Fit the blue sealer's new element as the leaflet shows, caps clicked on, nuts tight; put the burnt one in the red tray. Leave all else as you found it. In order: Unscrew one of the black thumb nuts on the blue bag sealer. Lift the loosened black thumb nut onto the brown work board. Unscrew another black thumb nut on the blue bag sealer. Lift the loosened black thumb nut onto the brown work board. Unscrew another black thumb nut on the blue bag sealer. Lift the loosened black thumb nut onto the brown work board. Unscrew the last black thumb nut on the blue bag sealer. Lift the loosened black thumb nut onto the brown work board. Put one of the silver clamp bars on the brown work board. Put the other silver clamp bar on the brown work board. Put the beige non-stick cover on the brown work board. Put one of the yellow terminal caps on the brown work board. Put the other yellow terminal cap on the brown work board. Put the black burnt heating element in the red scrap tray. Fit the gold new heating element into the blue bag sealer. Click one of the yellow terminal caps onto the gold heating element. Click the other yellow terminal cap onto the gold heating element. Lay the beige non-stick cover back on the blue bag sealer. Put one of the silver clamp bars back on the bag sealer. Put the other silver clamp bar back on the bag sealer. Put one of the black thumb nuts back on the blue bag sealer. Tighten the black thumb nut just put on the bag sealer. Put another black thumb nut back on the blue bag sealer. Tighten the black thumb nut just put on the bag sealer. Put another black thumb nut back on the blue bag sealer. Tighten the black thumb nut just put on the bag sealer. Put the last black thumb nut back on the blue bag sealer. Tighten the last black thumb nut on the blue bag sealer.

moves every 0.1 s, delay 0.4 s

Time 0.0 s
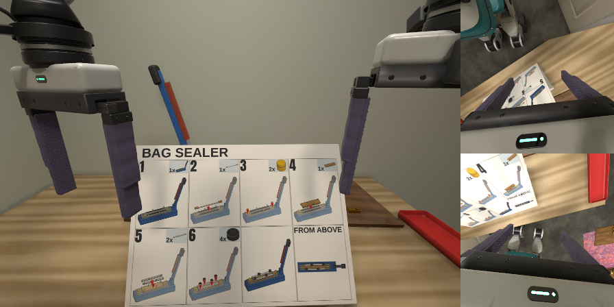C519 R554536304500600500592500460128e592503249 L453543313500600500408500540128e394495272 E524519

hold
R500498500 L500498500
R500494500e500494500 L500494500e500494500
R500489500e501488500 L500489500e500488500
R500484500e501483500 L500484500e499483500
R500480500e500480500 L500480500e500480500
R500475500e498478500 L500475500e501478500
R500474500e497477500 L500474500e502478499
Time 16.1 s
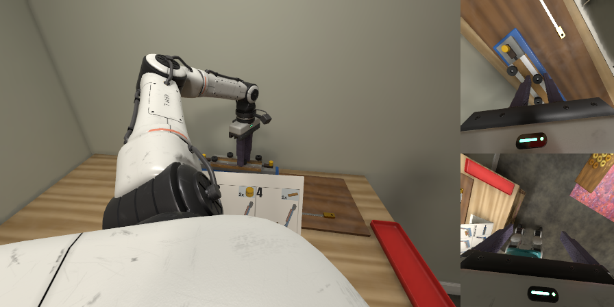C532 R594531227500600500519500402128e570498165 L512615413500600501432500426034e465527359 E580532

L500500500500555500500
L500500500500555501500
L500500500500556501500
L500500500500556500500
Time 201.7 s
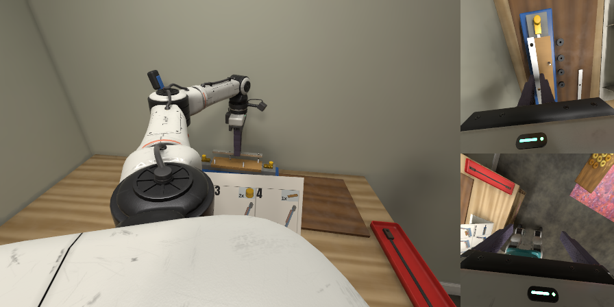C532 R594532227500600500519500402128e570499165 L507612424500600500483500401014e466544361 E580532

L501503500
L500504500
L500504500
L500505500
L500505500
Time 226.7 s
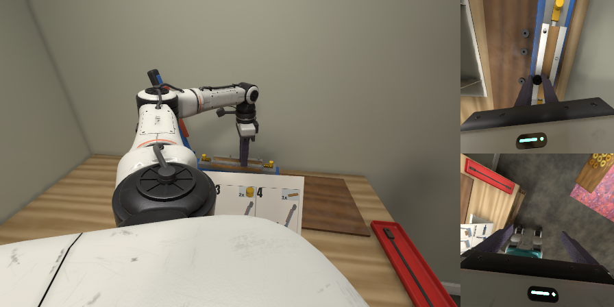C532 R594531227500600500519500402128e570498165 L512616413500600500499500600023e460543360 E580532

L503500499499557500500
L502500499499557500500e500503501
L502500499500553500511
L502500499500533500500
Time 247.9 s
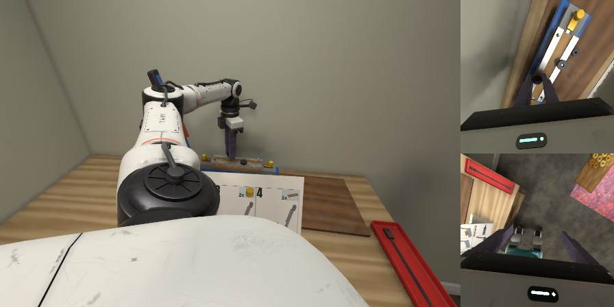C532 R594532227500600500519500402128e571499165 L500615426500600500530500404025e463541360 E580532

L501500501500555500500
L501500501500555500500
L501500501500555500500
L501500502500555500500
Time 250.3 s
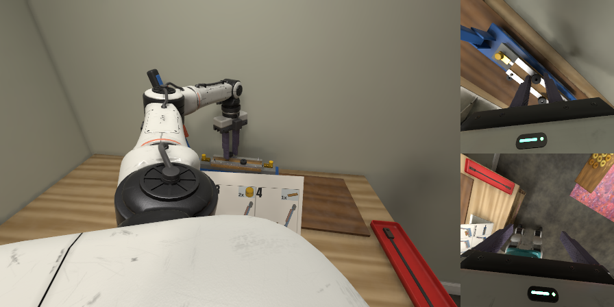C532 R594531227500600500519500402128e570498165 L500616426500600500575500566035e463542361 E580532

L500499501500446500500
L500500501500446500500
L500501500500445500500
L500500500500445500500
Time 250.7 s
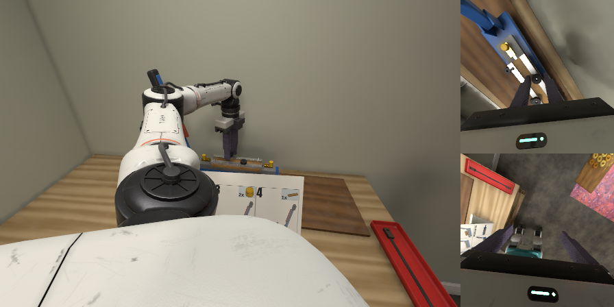C532 R594531227500600500519500402128e570498165 L500616426500600500548500588035e463542360 E580532

L500500500500446500500
L500500500500446500500
L500500500500445500500e499503500
L500500499500445499500
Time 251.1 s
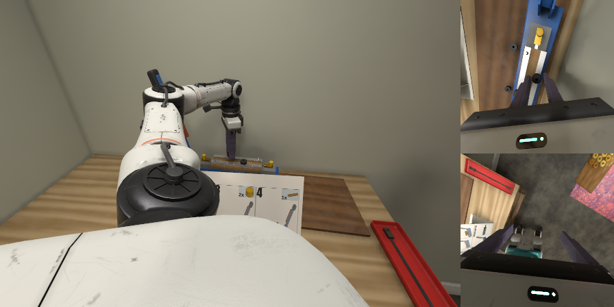C532 R594531227500600500519500402128e570498165 L500616426500600500467500594035e463542360 E580532

L500500500500446499500
L499500500500446500500
L500500500500445500500
L500500500500445499500
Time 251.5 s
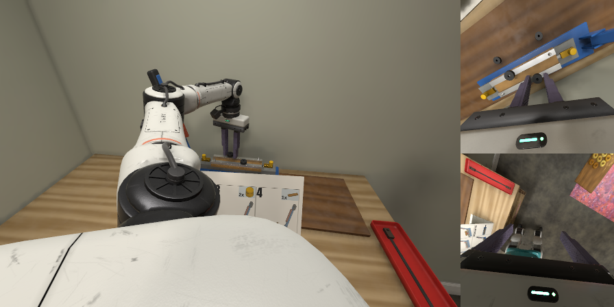C532 R594531227500600500519500402128e570498165 L500615426500600501404500529035e463542360 E580532

L500500500500446499500
L500500500500446500500
L501500500500445500500
L500500500500445499500
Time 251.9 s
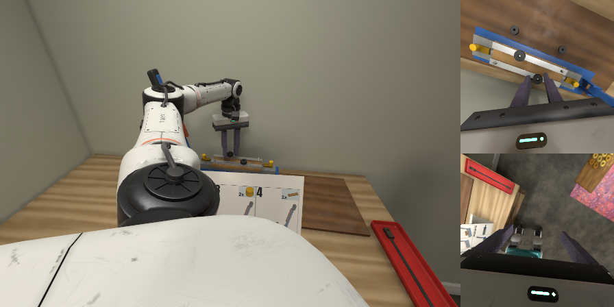C532 R594531227500600500519500402128e570498165 L500615426500600501414500448035e463541360 E580532

L500500500500449499479
L500500500500469500500
L500500500500490500500
hold
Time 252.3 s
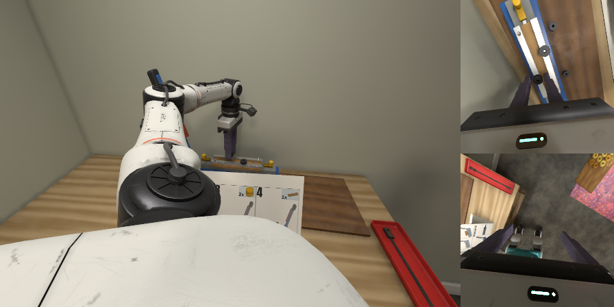C532 R594531227500600500519500402128e570498165 L500615426500600500471500404035e463541360 E580532

hold
hold
hold
hold
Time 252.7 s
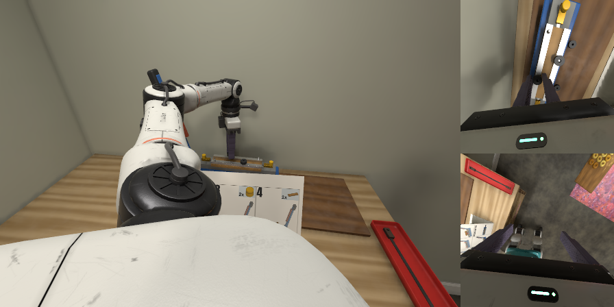C532 R594531227500600500519500402128e570498165 L500615426500600500519500402025e463541360 E580532

L500500500500523500500
L500500500500546500500e499503501
L500500501500554500500
L500500501500555500500
L500500501500555500500
L500500502500554500500
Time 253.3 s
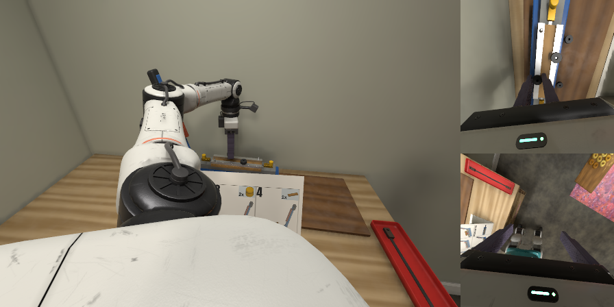C532 R594531227500600500519500402128e570498165 L500616426500600500485500401025e463541360 E580532

L500500502500554500500
L500500502501555500500
L501500503501555500500
L501500503501555500500
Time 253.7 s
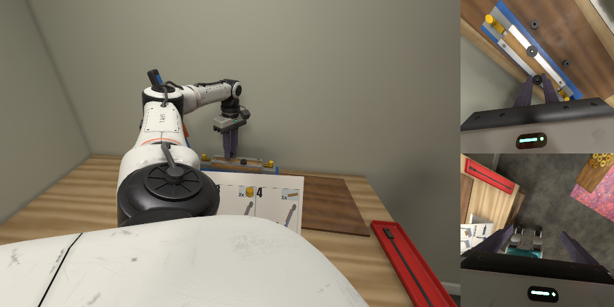C532 R594531227500600500519500402128e570498165 L500616426500600500422500437025e463542361 E580532

L501500503501555500500
L502500503501554500500e499504501
L502500503501554500500
L503500502501555500500
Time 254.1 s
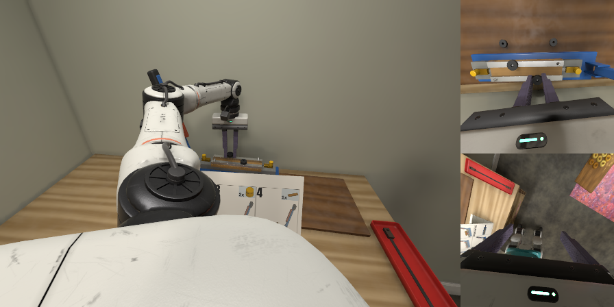C532 R594531227500600500519500402128e570498165 L499616425500600499403500526025e463541361 E580532

L503500502501555499500
L503500502501555499500
L503500501501555499500
L503500501500555499500
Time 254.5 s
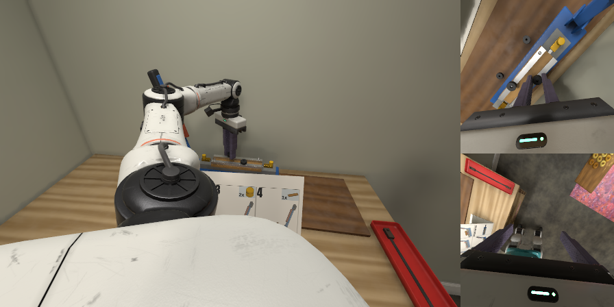C532 R594531227500600500519500402128e570498165 L499616426500600500445500583025e463542361 E580532

L503500501500555499500
L503500500500551499510
L503500500500531499500
L503500499500511499500
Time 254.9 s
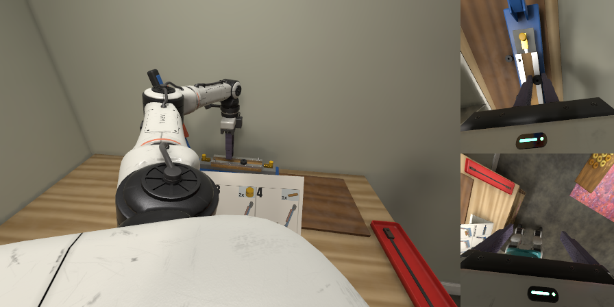C532 R594531227500600500519500402128e570498165 L499616426499600500525500597025e463542360 E580532

hold
L500500500500496500500
L500500501500476500500
L500500500500456500500
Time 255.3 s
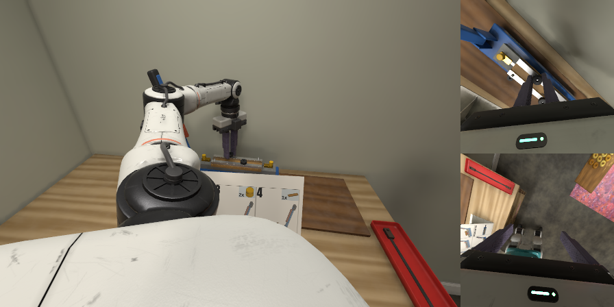C532 R594531227500600500519500402128e570498165 L499616426500600500575500566033e463542360 E580532

L500500500500447500500
L500500500500445500500
L500500500500445500500e499502500
L500500500500446500500
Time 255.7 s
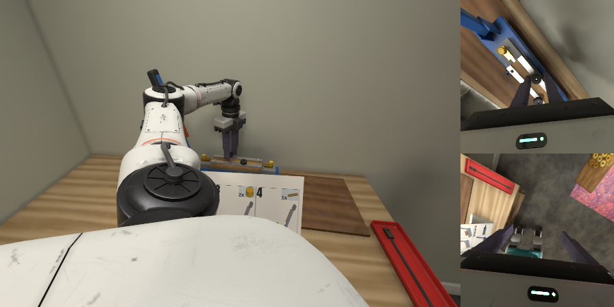C532 R594531227500600500519500402128e570498165 L500616426500600500557500582035e463542360 E580532

L500500500500446500500
L500500500500445500500
L500500500500445499500
L500500500500446499500
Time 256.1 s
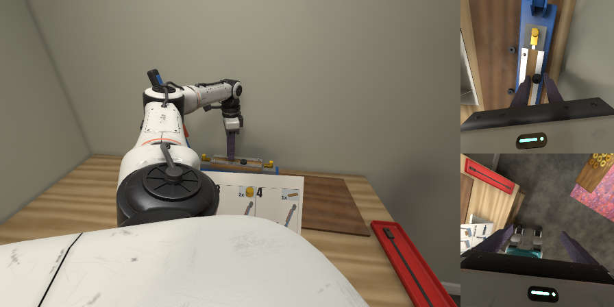C532 R594531227500600500519500402128e570498165 L500616426500600500477500597035e463542361 E580532

L500500500500446500500
L500500499500445500500
L500500499500445500500e498502500
L500500500500446499500
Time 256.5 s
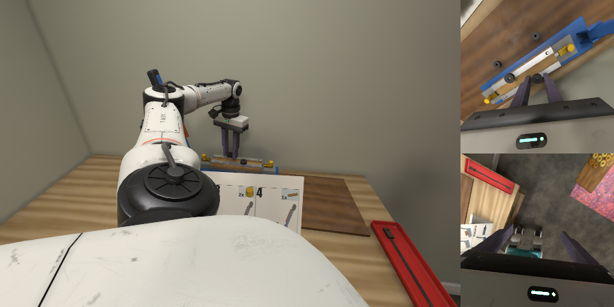C532 R594531227500600500519500402128e570498165 L500616426500600501412500548035e463542360 E580532

L500500500500446499500
L500500500500445500500
L500500500500445500500
L500500500500446500500
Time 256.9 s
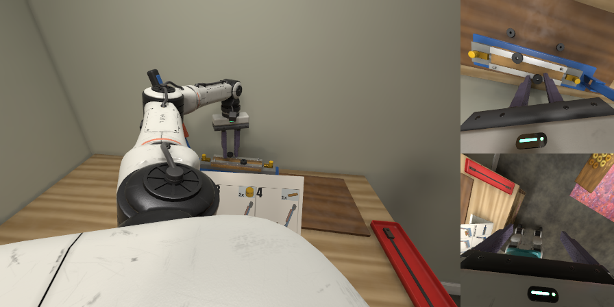C532 R594531227500600500519500402128e570498165 L500616426500600501406500467035e463542360 E580532

L500500500500446499500
L500500500500449499478
L500500500500469500500
L500500500500490500500
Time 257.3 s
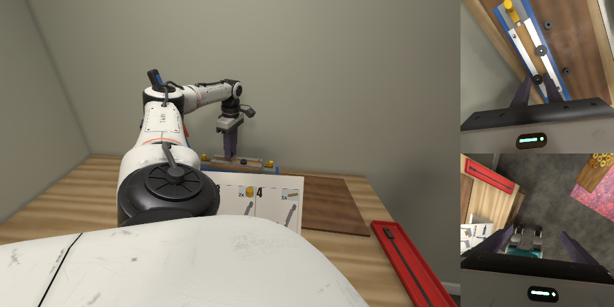C532 R594531227500600500519500402128e570498165 L500616426500600500471500404035e463541360 E580532

hold
L500500500500500500500
hold
hold
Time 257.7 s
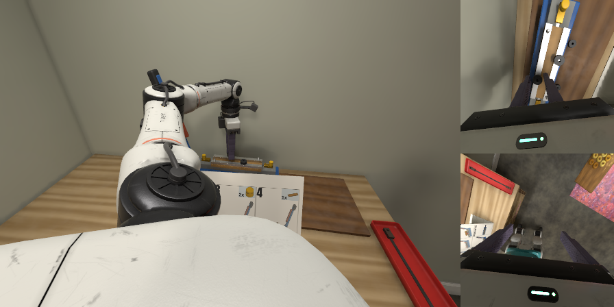C532 R594531227500600500519500402128e570498165 L500616426500600500519500402035e463541360 E580532

hold
L500500500500523500500
L500500500500546500500
L500500501500554500500e499503500
L500500501500555500500
L500500501500555500500
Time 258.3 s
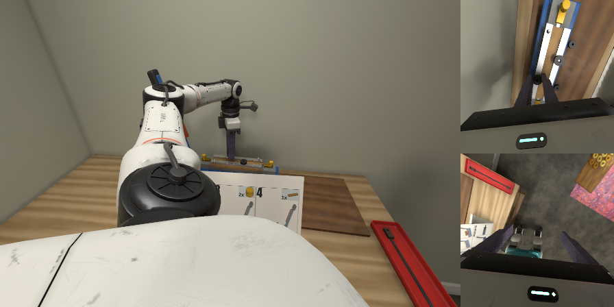C532 R594531227500600500519500402128e570498165 L500616426500600500515500401023e463541360 E580532

L500500502500554500500
L500500502501554500500
L501500502501555500500
L501500502501555500500
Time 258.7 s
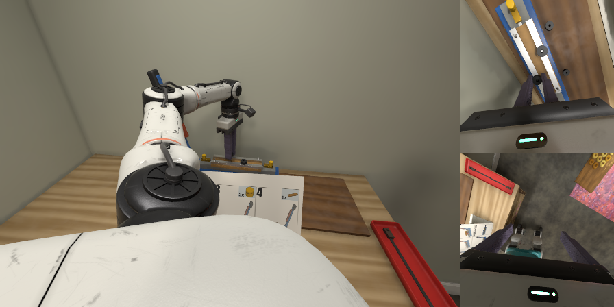C532 R594531227500600500519500402128e570498165 L500616426500600500437500422023e463542361 E580532

L501500502501554500500
L501500502501554500500
L502500502501555500500
L502500502501555500500e500504501
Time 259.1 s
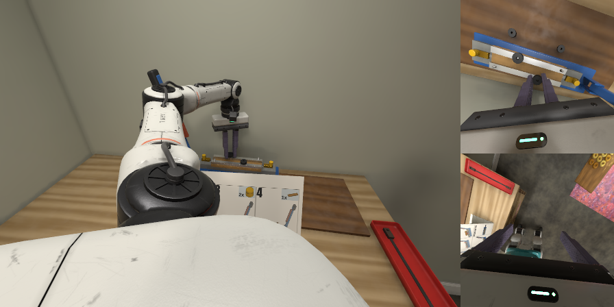C532 R594531227500600500519500402128e570498165 L499616426500600500400500495023e463541361 E580532

L502500502501555500500
L503500502501554500500
L503500502500554500500
L503500501500555500500
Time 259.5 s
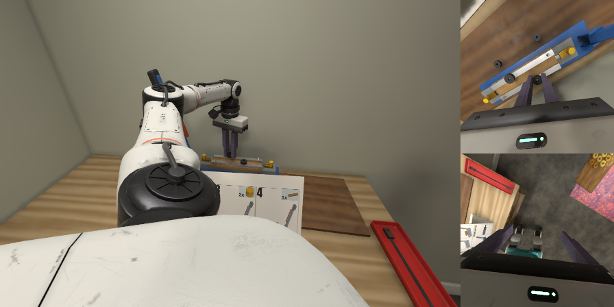C532 R594531227500600500519500402128e570498165 L499616426500600500422500563023e463541360 E580532

L503500501500555499500
L503500501500555499500
L503500500500551500511
L503500500500532500500
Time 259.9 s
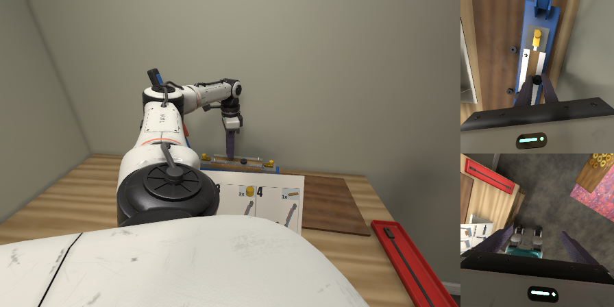C532 R594531227500600500519500402128e570498165 L499615426499600500504500600023e463542361 E580532

hold
hold
hold
hold
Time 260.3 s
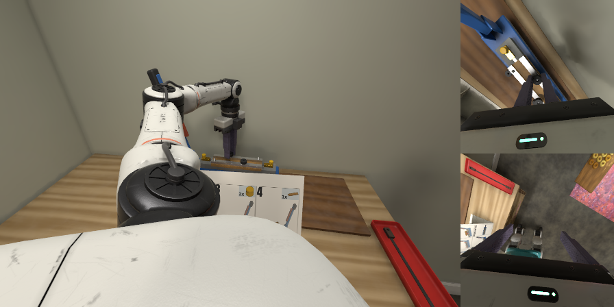C532 R594531227500600500519500402128e570498165 L499615426499600500569500573023e463541360 E580532

L499501500500496500500
L500501500500477500500
L500500500500456500500
L500500500500447499500
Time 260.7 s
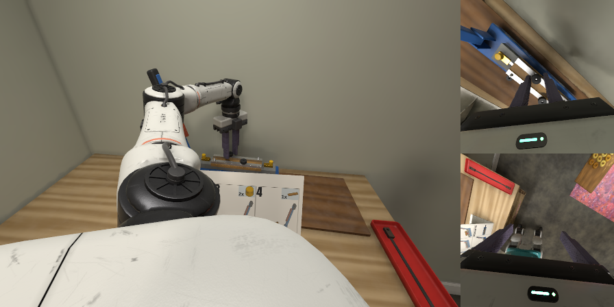C532 R594531227500600500519500402128e570498165 L500615426500600500575500566034e463541361 E580532

L500500500500446499500
L500499500500445500500
Re501500500 L500500500500445500500e500503500
L500500499500446500500
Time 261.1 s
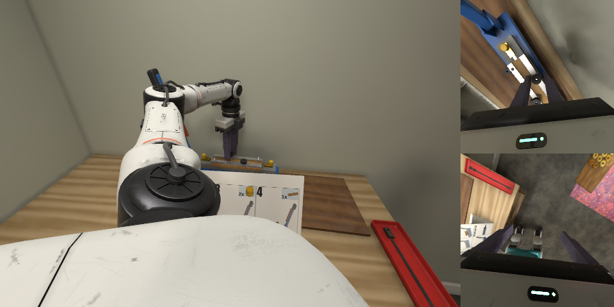C532 R594531227500600500519500402128e570498165 L500616426500600500548500588034e463541361 E580532

L501500500500446500500
L499500500500445500500
L500500500500445499500
L500500500500446499500
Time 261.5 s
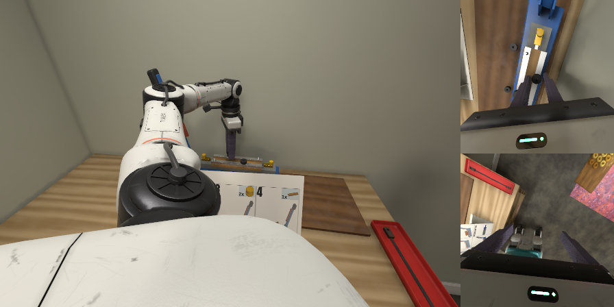C532 R594531227500600500519500402128e570498165 L500616426500600501458500591034e463542360 E580532

L500500500500446500500
L500500500499445500500
L500500500500445499500
L500500500500446500500
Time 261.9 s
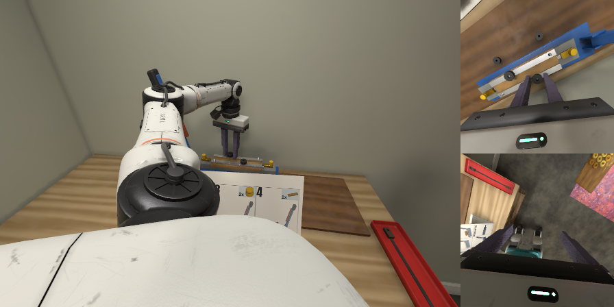C532 R594531227500600500519500402128e570499165 L500616426500600501408500539034e463542360 E580532

L500500499500446500500
L501500500500445500500e499502500
L500500500500445499500
L500500500500446499500
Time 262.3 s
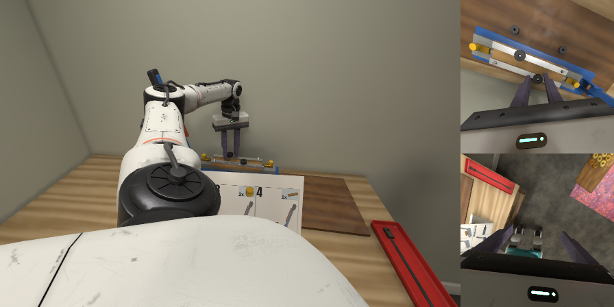C532 R594531227500600500519500402128e570499165 L500616426500600500410500457034e463541360 E580532

L499500500500450500479
L501500500500469500500
L501500500500489500500
L500500500
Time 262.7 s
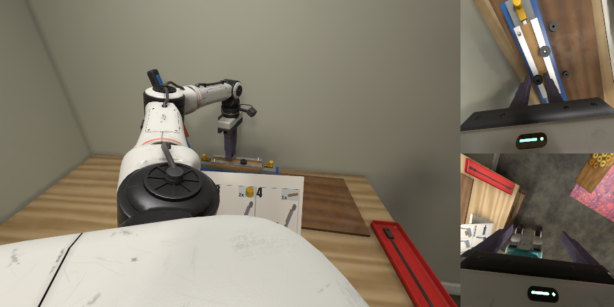C532 R594531227500600500519500402128e570499165 L500616426500600500481500402034e463542360 E580532

hold
hold
hold
hold
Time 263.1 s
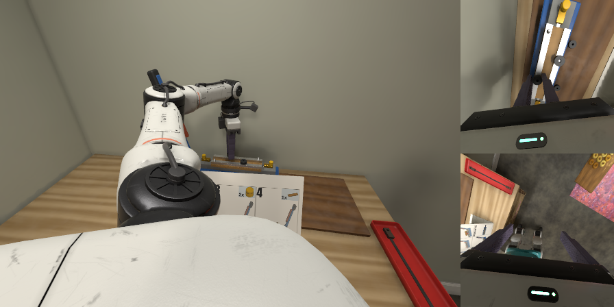C532 R594531227500600500519500402128e571499165 L500616426500600500520500402025e463541361 E580532

L500500500500522500500
L500500500500545500500
L500500501500552500500
L500500501500552500500
L500500501500552500500
L500500502500552500500e500504501
L500500502500552500500
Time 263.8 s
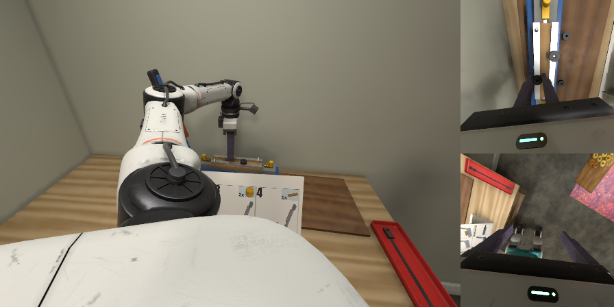C532 R594531227500600500519500402128e570499165 L500616426500600500486500401025e463541361 E580532

L500500502500552500500
L501500502501552500500
L501500503501553500500
L501500503501553500500
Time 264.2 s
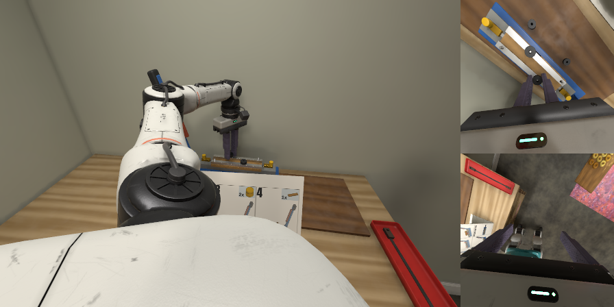C532 R594531227500600500519500402128e571499165 L500616426500600500419500441025e463542361 E580532

L502500503501552500500
L502499503501552500500
L502499502501552500500
L503499502501552500500
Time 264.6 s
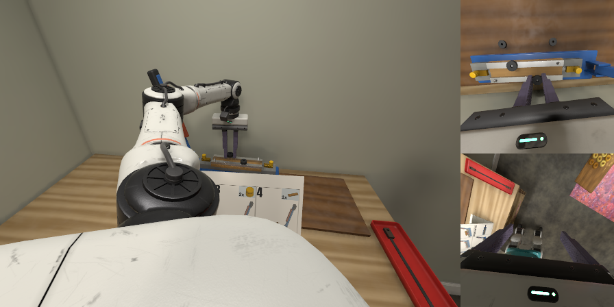C532 R594531227500600500519500402128e571499165 L499616425500600500402500517025e463542361 E580532

L503499502501552500500
L503499502500553499500
L503499501500553499500
L503499501500552499500
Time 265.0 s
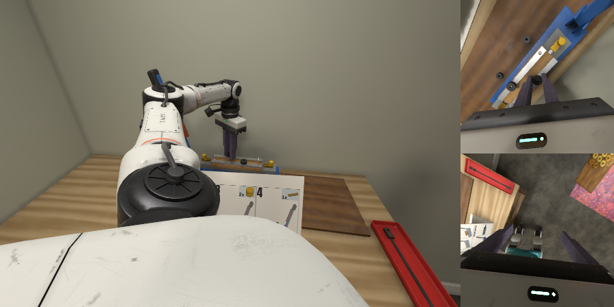C532 R594531227500600500519500402128e571499165 L499616426500600500444500583025e463542360 E580532

L503499500500552499500e499503500
L503499500500553499500
L503499500500549499500
L503499499500530499500
